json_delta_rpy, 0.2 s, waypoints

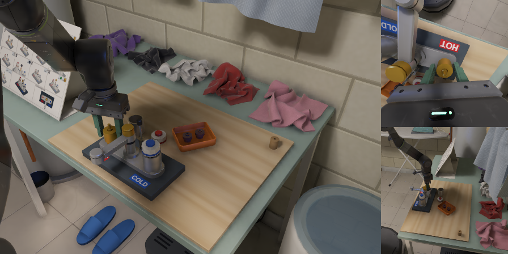R 478 316 79, 0 0 -100, -44 90 0, 46. Base. Camera 119 -284 619, 59 52 -61, 66 -75 1

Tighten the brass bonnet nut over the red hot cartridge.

{"arm": {"position": {"x": 0.1, "y": 0.0, "z": -0.1}, "rotation": {"roll": 0.0, "pitch": 0.0, "yaw": -0.1}, "grip": 0.20}, "base": {"forward": 0.0, "left": -0.1, "turn_left": 0.0}}
